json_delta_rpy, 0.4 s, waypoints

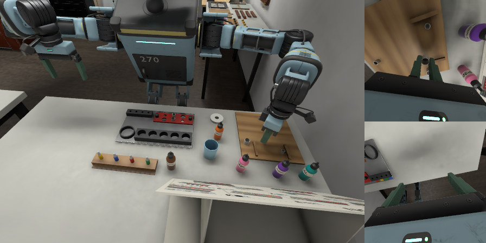R 380 -294 189, 0 0 -100, 0 -100 0, 110. L 491 457 54, 1 1 -100, 86 -51 1, 19. Base. Camera 925 183 543, -70 -5 -71, -10 100 2

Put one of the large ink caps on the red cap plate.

{"right": {"position": {"x": -0.1, "y": -0.1, "z": 0.0}}, "left": {"position": {"x": -42.4, "y": -75.4, "z": 33.1}, "rotation": {"roll": -0.2, "pitch": 0.2, "yaw": 0.3}, "grip": 0.00}}
